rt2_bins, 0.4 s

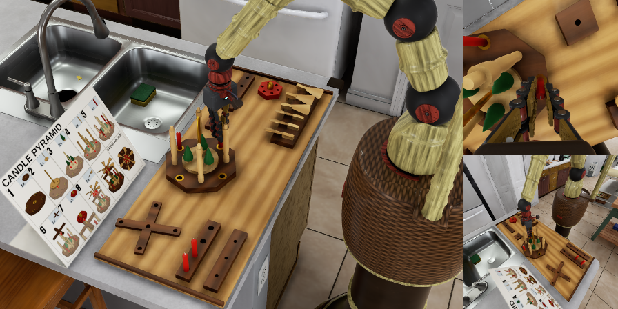R 603 -57 93, 0 1 -100, -49 -87 -1, 12. Base. Camera 94 1247 1385, 24 -67 -70, -94 -34 0

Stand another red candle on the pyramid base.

0 127 128 118 127 130 128 255 128 128 128
